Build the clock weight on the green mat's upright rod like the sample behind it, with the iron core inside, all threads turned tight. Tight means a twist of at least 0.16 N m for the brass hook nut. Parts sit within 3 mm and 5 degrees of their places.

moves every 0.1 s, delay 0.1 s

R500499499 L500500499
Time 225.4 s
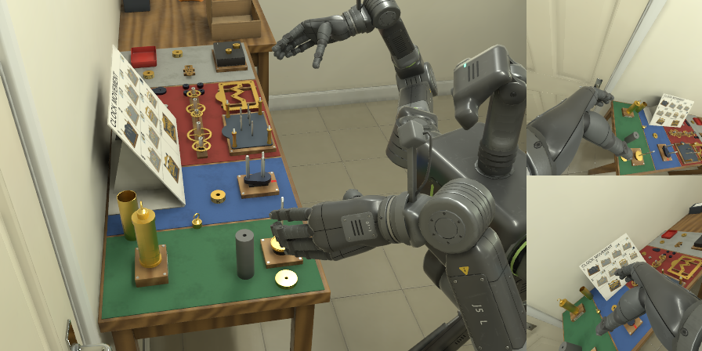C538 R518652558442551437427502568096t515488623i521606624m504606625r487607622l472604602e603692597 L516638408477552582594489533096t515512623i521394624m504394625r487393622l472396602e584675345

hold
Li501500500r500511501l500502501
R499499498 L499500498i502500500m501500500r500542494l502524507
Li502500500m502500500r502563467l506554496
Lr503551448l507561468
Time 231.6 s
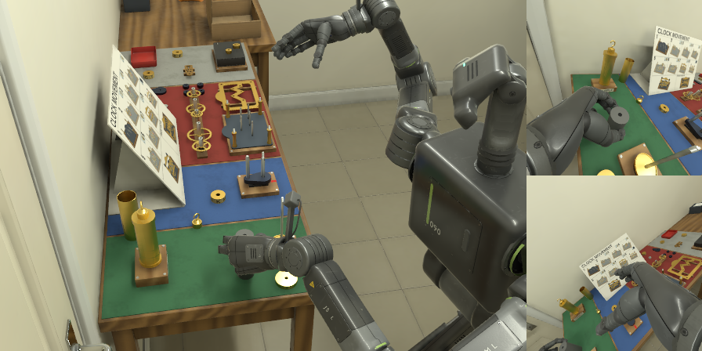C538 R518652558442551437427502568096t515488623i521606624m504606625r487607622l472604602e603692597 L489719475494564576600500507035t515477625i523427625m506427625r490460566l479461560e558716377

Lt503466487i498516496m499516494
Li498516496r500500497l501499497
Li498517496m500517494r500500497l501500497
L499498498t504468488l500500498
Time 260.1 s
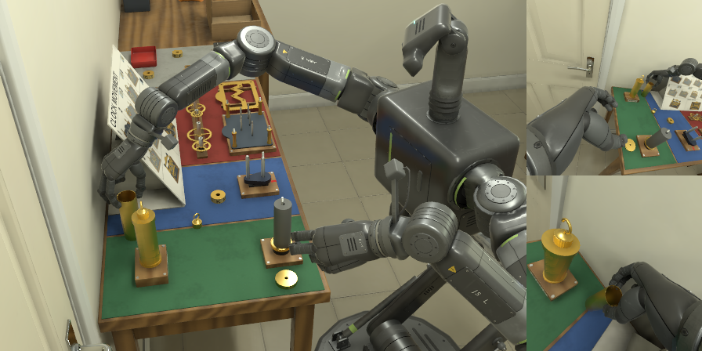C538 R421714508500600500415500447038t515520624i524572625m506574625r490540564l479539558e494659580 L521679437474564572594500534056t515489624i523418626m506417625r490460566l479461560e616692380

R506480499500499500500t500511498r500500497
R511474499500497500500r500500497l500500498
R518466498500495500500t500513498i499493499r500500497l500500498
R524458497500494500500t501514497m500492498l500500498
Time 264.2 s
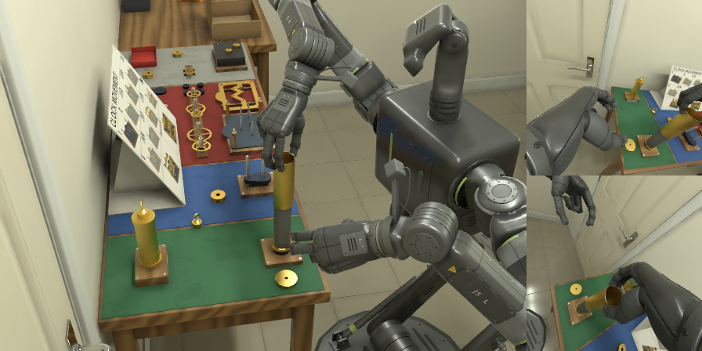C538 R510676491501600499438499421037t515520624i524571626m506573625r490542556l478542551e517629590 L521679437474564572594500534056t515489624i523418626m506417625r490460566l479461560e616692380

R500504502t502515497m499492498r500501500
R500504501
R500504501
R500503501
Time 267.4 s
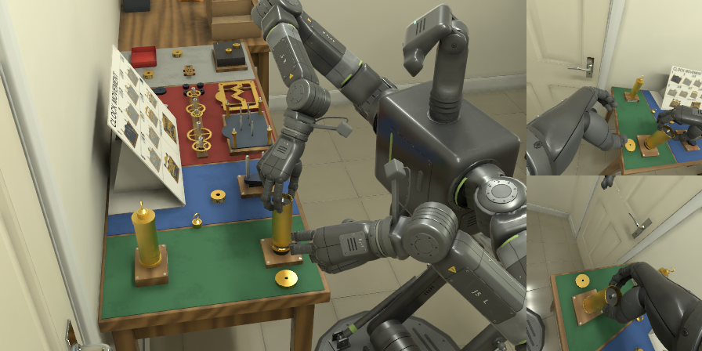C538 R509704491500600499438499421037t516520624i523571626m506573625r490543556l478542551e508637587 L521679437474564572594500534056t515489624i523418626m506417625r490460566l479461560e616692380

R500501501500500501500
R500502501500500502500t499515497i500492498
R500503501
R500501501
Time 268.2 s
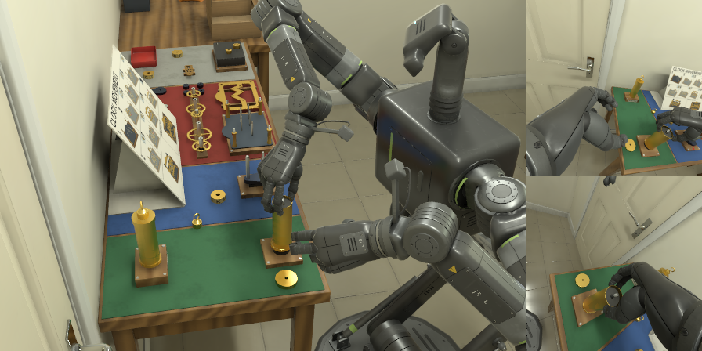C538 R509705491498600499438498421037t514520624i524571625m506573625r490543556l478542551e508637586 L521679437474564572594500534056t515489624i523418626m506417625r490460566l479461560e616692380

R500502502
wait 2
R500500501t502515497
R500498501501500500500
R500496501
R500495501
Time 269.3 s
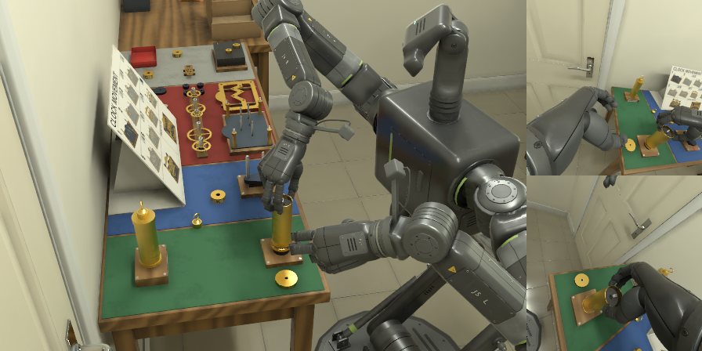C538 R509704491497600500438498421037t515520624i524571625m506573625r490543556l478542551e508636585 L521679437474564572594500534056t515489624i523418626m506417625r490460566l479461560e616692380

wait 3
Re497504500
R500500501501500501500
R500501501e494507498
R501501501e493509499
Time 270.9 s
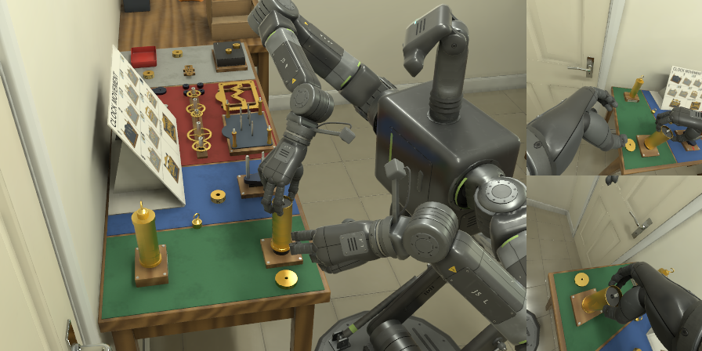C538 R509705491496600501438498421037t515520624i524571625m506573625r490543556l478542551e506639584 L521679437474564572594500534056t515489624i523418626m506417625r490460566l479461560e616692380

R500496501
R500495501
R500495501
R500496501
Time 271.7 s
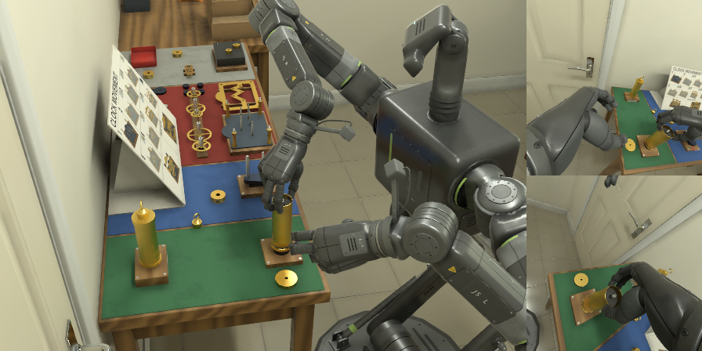C538 R509704491496600502438499421037t515520624i524571625m506573625r490543556l478542551e506638585 L521679437474564572594500534056t515489624i523418626m506417625r490460566l479461560e616692380

hold
R500500502
R501501502t502515497i498492498m501493498
R501501502500500501500
R500501501
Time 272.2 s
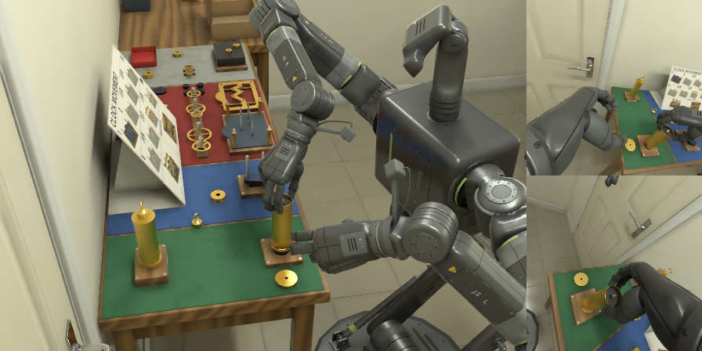C538 R509704491496600502438499421037t515520624i524571625m506573625r490543556l478542551e506638584 L521679437474564572594500534056t515489624i523418626m506417625r490460566l479461560e616692380

R500501501
R500502501
R500502501
R500502501
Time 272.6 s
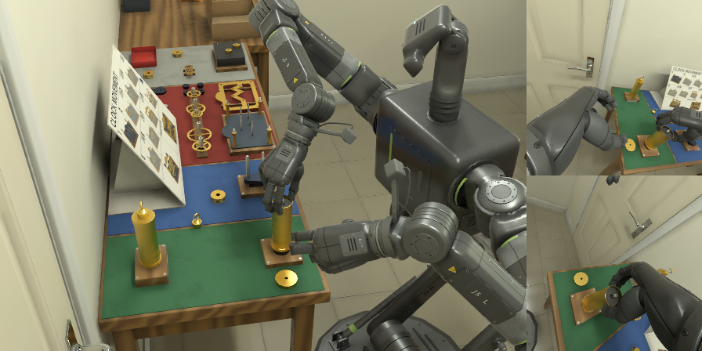C538 R509705491495600502438499421037t516520624i524571625m507573625r490543556l478542551e506638584 L521679437474564572594500534056t515489624i523418626m506417625r490460566l479461560e616692380

hold
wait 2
R500499501
R500497501501500500500
R500495501
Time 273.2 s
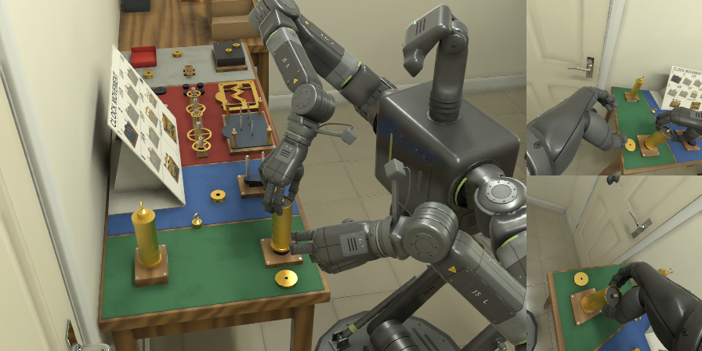C538 R509705491495600502438499421037t516520624i524571625m507573625r490543556l478542551e506638584 L521679437474564572594500534056t515489624i523418626m506417625r490460566l479461560e616692380

R500494501
R500495501500500500500
hold
Rt500516497i499493499
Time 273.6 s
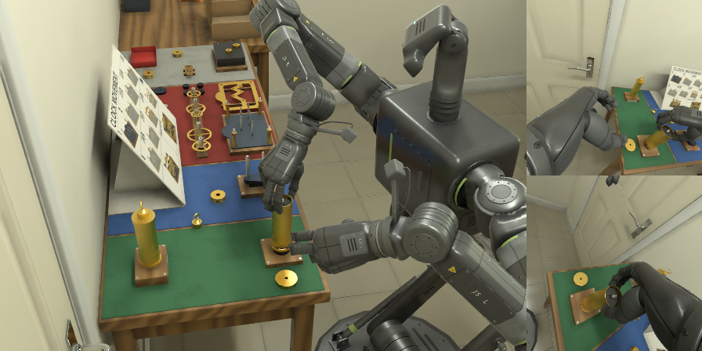C538 R509704491495600503438499421037t516520624i524571625m507573625r490543556l478542551e507637583 L521679437474564572594500534056t515489624i523418626m506417625r490460566l479461560e616692380

R500498501
hold
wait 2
R501500502
R501501502501500501500
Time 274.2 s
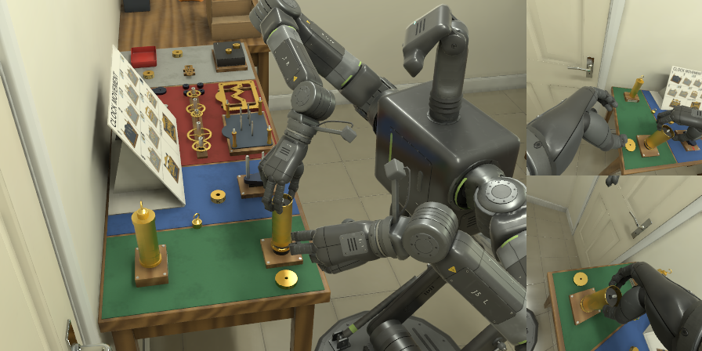C538 R509704491495600503438500421037t516520624i524571625m507573625r490543556l478542551e507637583 L521679437474564572594500534056t515489624i523418626m506417625r490460566l479461560e616692380

hold
R500501501
R500502501
R500503501
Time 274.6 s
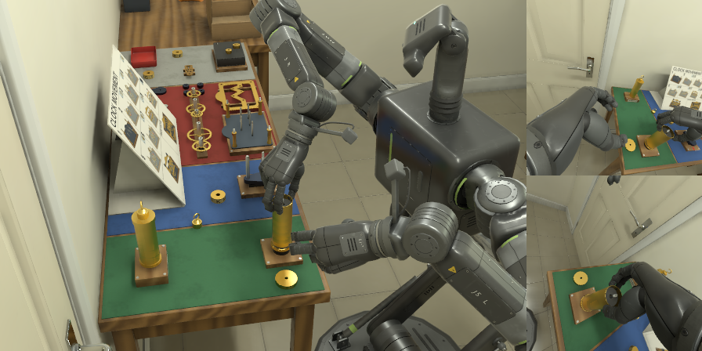C538 R509704491494600504438500421037t516520624i524571625m507573625r490543556l478542551e507637583 L521679437474564572594500534056t515489624i523418626m506417625r490460566l479461560e616692380

R500502501
R500502501
hold
hold
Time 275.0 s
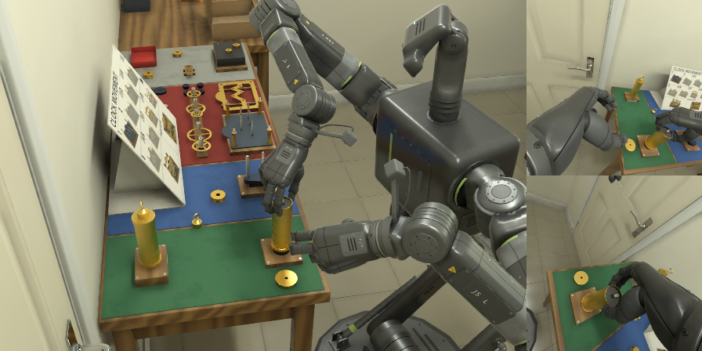C538 R509706491494600504438500421037t516520624i524571625m507573625r490543556l478542551e507637582 L521679437474564572594500534056t515489624i523418626m506417625r490460566l479461560e616692380

hold
R500499502t500508499i499496499m500496499 L499503505497500499500i500499500
R500498502t501500500i500499500m500499500 L498508509495501499500t500501500m500499500
Rt500499500i500501500m500501500 L495516516490503498500
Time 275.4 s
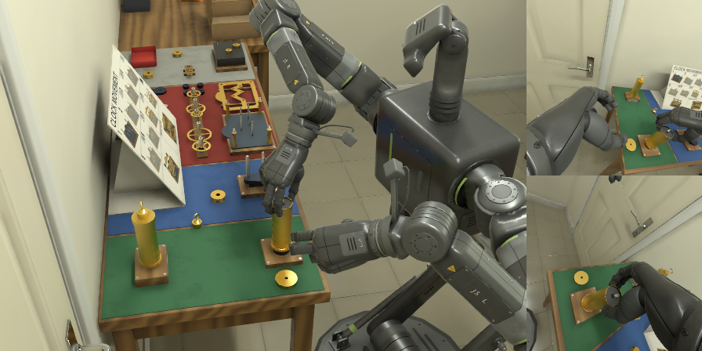C538 R509706491494600504438500421038t515519625i524571625m507573626r490543556l478542551e507637582 L521680437474566571594500534057t515489624i523417626m506417625r490460566l479461560e615692380

Rt500499500i500502500m500502500 L493524521486504497500t500502500i500498500m500498500
Rt500499500i500502500m500503500 L491534529481505495500t500502500
R500497501t500501500i499500500m500500499 L489541534478506494500t500503500i500497500m500497500
R501491501t500495500i500506500m500505500r500499501l500499501e500500502 L488547539474508494500
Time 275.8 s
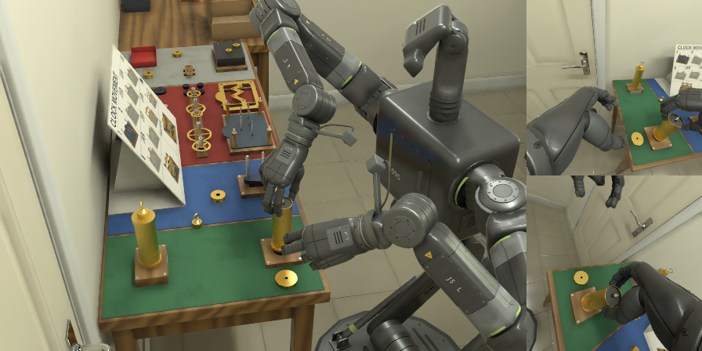C538 R509706491494600504438500421042t516517625i524574626m507576626r490543556l478542551e507637583 L519691445481579558596502529060t515491624i523415626m506415625r490460566l479461560e606694381

R500483501t500498500i500504500m500502500r500498503l500498502 L487550542472509494500t500503500i500497500m500497500
R499474504498501499500t499493500i500508500m500507500r500499504l500499503 L487551542471508494500
R496468509496503498500t499493500i500508500m500507500r500499503 L488550542472508494500t500502500m500498500
R489471520491507494500r500499506l501499505 L490546538475507494500
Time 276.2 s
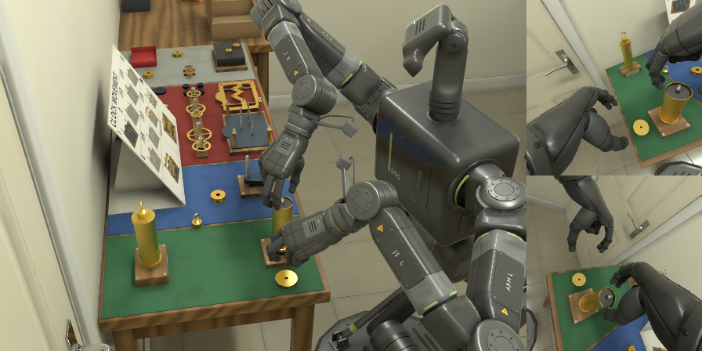C538 R509699491495600503438499422053t515513625i523580626m507581625r490541560l478540554e508636584 L514711459493596527599502517066t515494624i524412626m506412625r490460566l479461560e583696386

R481480531487510491500e505525553 L491539532479506495500e452501529
R475485540482514488500r500500504l501499504e507539565 L494535522485504497500e469504522
R472486544480516487500r500500502e513546567 L496532514491502499500t500499500m500501500e483509514
R472485546479518487500e520550565 L500529506496501499500t500496500m500502500
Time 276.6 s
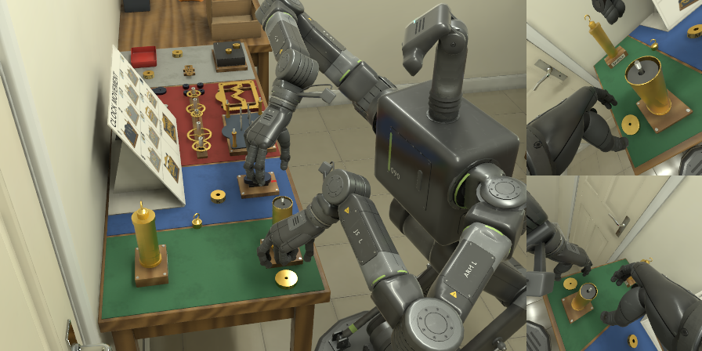C538 R502691503506599484426494433062t515508625i524585626m507585625r490540565l479539559e511644603 L511727469500600502600500509067t515494624i524412626m506412625r490460566l479461560e564697398

R472485545479518487500 L501522501t500499500m500501500
R473484545479518486500 L502513499t500497500m500502500
R472485544479517486500 Lt500502500m500499500
R474487543480516487500 Lm500499500
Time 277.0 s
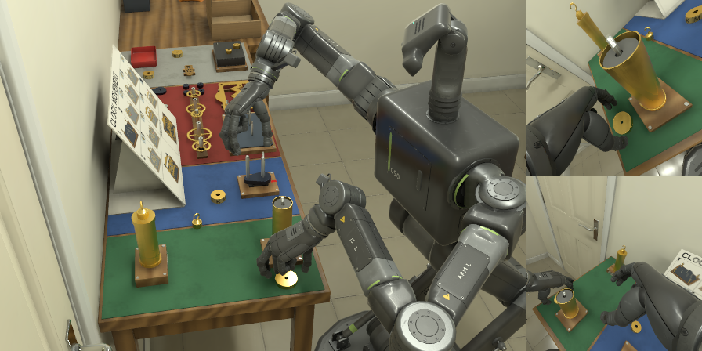C538 R491685519516587454411492454062t515508625i524585626m507585625r490540566l479539559e520663626 L511735470500600500600500508064t515492625i524412626m506413625r490460566l479461560e563702399

R475488541481516488500 Lt500502500m500499500
R480489535484513490500 L501500499
R483490528487511492500
R489493518491507494500
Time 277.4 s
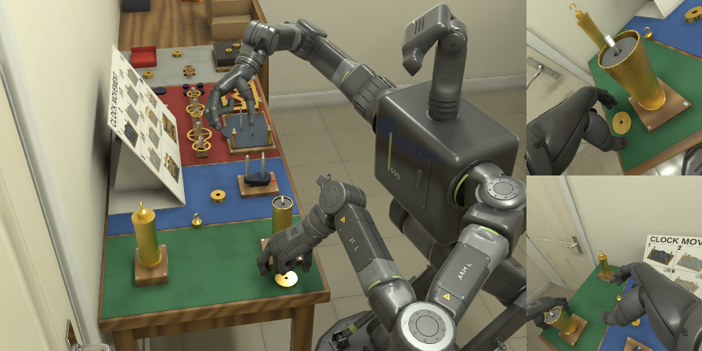C538 R482680534517571431404497474062t515508625i524585626m507585625r490540566l479539559e531678637 L511735470500600500600500508066t515494625i524412626m506412625r490460566l479461560e563702399

R492495512494505496500
R496497506497503498500
hold
hold
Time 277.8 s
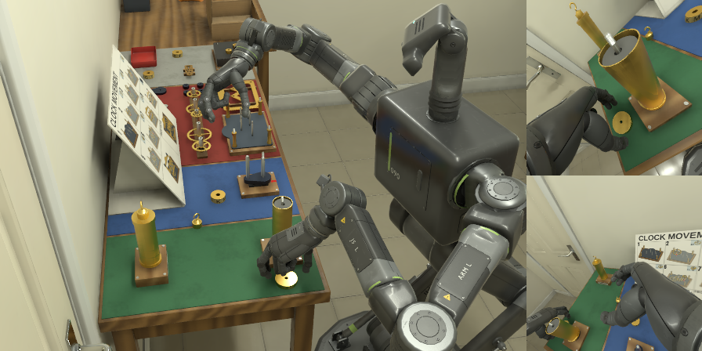C538 R479678538515564425402500480062t515508625i524585626m507585625r490540566l479539559e534683639 L511735470500600500600500508066t515494625i524412626m506412625r490460566l479461560e563702399

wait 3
R502499498 L500499499
R502499497 L500499498
R502499497
hold
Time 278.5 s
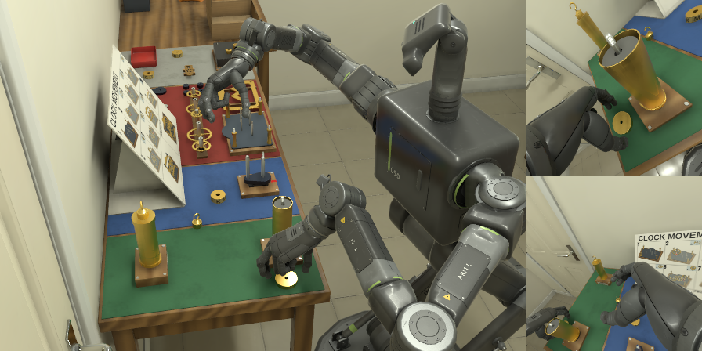C538 R479679538515564425402500480062t515508625i524585626m507585625r490540566l479539559e534683639 L511735470500600500600500508066t515494625i524412626m506412625r490460566l479461560e563702399

hold
hold
L501503499t500499500i500502500m500502500
L501506499t500496500i500500499
L502509499t500498500m500502500
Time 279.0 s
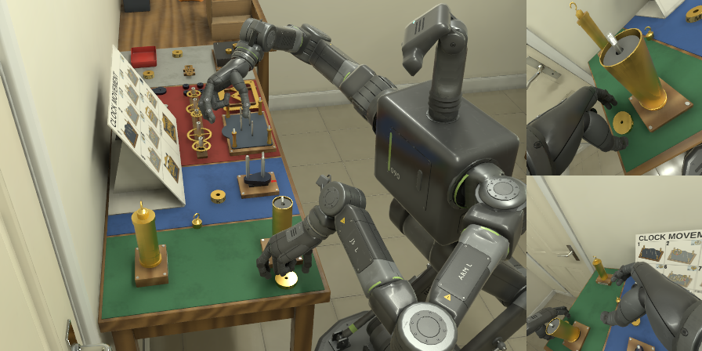C538 R479679538515564425402500480062t515508625i524585626m507585625r490540566l479539559e534683639 L511735470500600500600500509066t515494625i524413626m506413625r490460566l479461560e563702399

L501509499t500497500i500504500m500503500
L501509500t500495500i500503500m500503500
L501508500t500499500m500502500
L501506500t500496500i500505500m500505500
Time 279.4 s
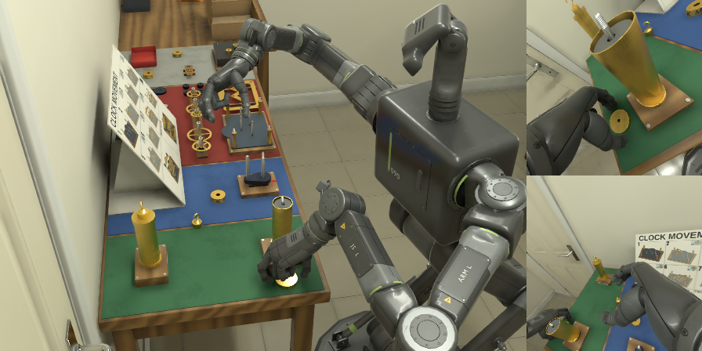C538 R479679538515564425402500480062t515508625i524585626m507585625r490540566l479539559e534683639 L511739470500600500600500509059t515490625i523416625m506416625r490460566l479461560e564704399

L501504499t500496500i500505500m500505500
Li500505500m500505500
Lt500496500i500505500m500505500
Li500505500m500505500
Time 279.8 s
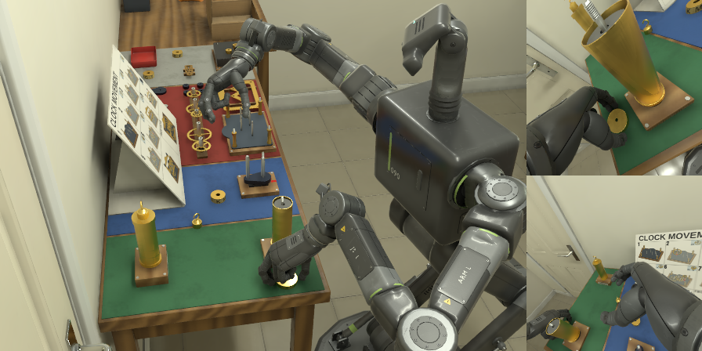C538 R479678538515564425402500480062t515508625i524585626m507585625r490540566l479539559e534683639 L511741470500600500600500508051t515487625i523421625m506420625r490460566l479461560e565705399

Lt500496500i500505500m500505500
Lt500495500i500505500m500505500
Li500505500m500505500
Lt500496500i500501500m500501500
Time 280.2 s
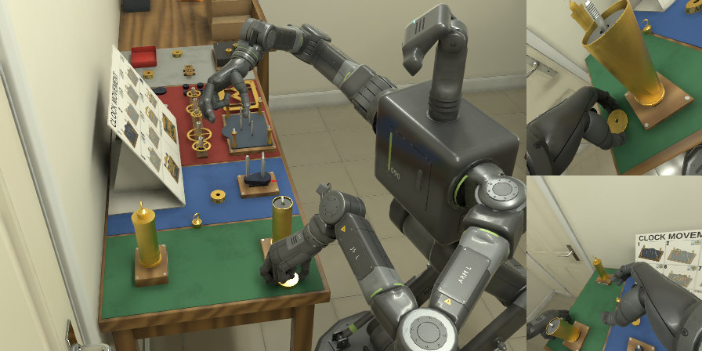C538 R479679538515564425402500480062t515508625i524585626m507585625r490540566l479539559e534683639 L511740470500600500600500509045t515486625i524426626m506426625r490460566l479461560e565705399

Lt501488498i499504499m500504499r500500498l500500498
Lt501480496i499508498m500507497r500500497
L501501499t501479496i499509498m500509497l501500497
L501496499t501479496i499512498m500511497r500500497
L501489499r500500497l501500498
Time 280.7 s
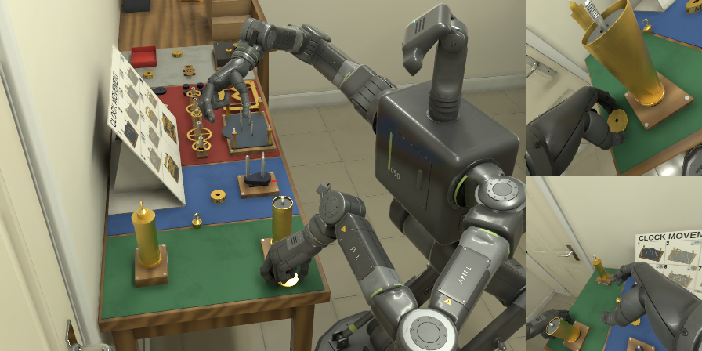C538 R479679538515564425402500480062t515508625i524585626m507585625r490540566l479539559e534683639 L511741470500600500600500508042t515483624i524426625m506426625r490460563l479460557e565705399

L500477500r500500497l500500498
L500467501i499511498r500500497l500500498
L500455501e490473501
L500445501r500499497l500499498e488466503
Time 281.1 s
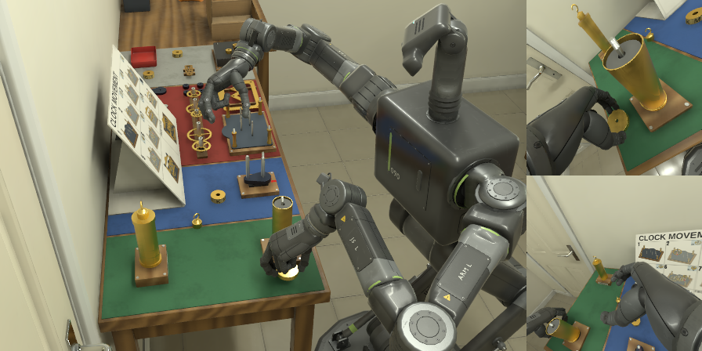C538 R479679538515564425402500480062t515508625i524585626m507585625r490540566l479539559e534683639 L511732470500600500600500509042t515483624i524426625m506427625r490460560l479460554e563702399

L500437501e488460504
L501437502e488460507
L501438506r499499499l500499498e491450508
L500442514e491443513
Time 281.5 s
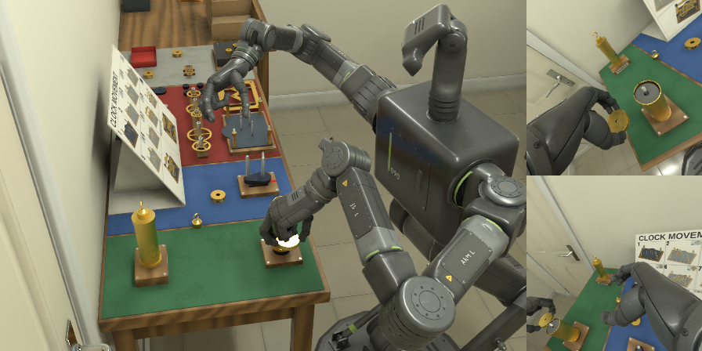C538 R479679538515564425402500480062t515508625i524585626m507585625r490540566l479539559e534683639 L511709471500600500600500509042t515483624i524426625m506427625r490459557l479459553e559688401

L498459529e486448521
L496479542r500499499e477465531
L496495542e475482533
L497500532e483485526
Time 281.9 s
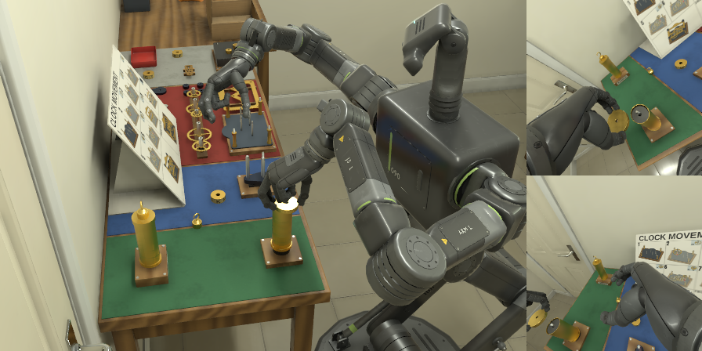C538 R479679538515564425402500480062t515508625i524585626m507585625r490540566l479539559e534683639 L510696483501600500600499508042t515483624i524426625m506427625r490458556l478459551e553669408

L499502518e493487514
L500504509e498489507
L501503504
L501502502
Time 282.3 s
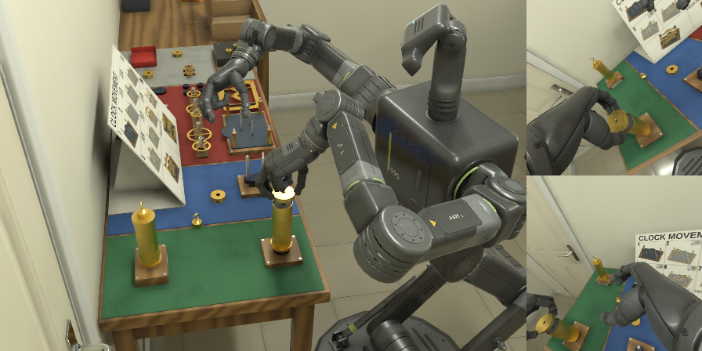C538 R479679538515564425402500480062t515508625i524585626m507585625r490540566l479539559e534683638 L509697490500600500600500509042t515483624i524426625m506427625r490458556l478459551e549664416

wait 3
L501499499
hold
hold
L500500499501500501500
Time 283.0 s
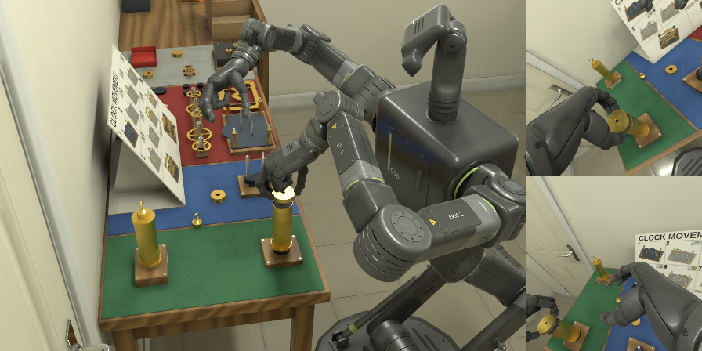C538 R479679538515564425402500480062t515508625i524585626m507585625r490540566l479539559e534683638 L509697491500600500600500509042t515483624i524426625m506427625r490458556l478459551e549664416

hold
L500501499
hold
L501502500
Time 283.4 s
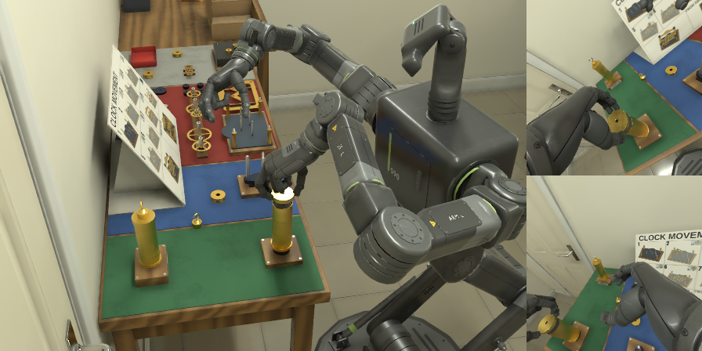C538 R479679538515564425402500480062t515508625i524585626m507585625r490540566l479539559e534683638 L509698491500600501600500509042t515483624i524426625m506427625r490458556l478459551e549665416

L501503500
L501504499
L501503499
L501502499t502479496i498511498r500499499
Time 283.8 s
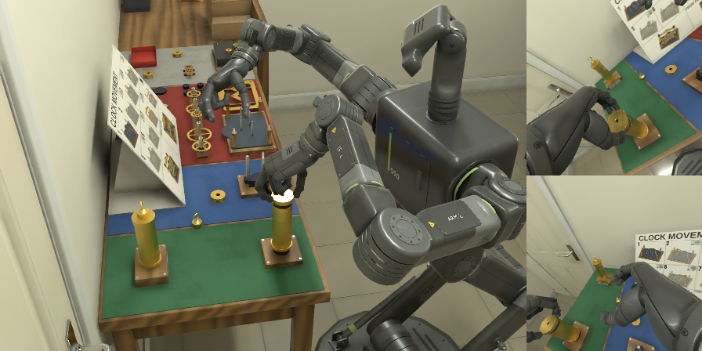C538 R479679538515564425402500480062t515508625i524585626m507585625r490540566l479539559e534683638 L509699491500600501600500508042t515483624i524426625m506427625r490458556l478459551e549665416

L501501499
hold
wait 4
L501501500501500500500
L501504500
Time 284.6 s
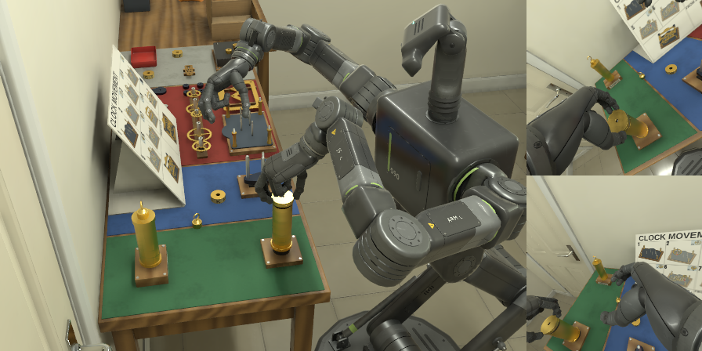C538 R479679538515564425402500480062t515508625i524585626m507585625r490540566l479539559e534683638 L509700491500600501600500508042t516483624i524426625m506427625r490457556l478459551e549666415

L502505500
L502505499
L501504499
L501504499
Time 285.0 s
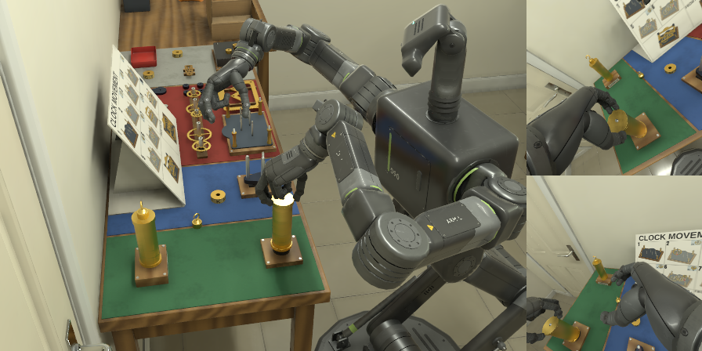C538 R479679538515564425402500480062t515508625i524585626m507585625r490540566l479539559e534683638 L509702491500600501600500509042t516483624i524426625m506427625r490457556l478459551e549667415

L501502500
L501501500
hold
hold
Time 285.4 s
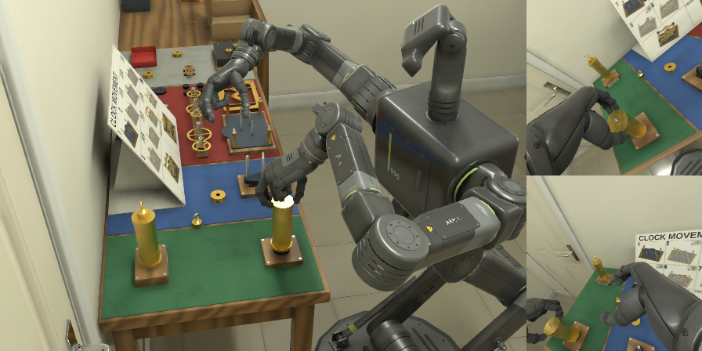C538 R479679538515564425402500480062t515508625i524585626m507585625r490540566l479539559e534683638 L509703491500600501600500508042t516483624i524426625m506427625r490457556l478459551e548668415

L501499499t500489499i499506499m500505499
L501498499t501500500i500500501m500501500
Lt500501500i500499500m500499500
Lt500501500i500498500m500498500
Lt500501500i500498500m500498500
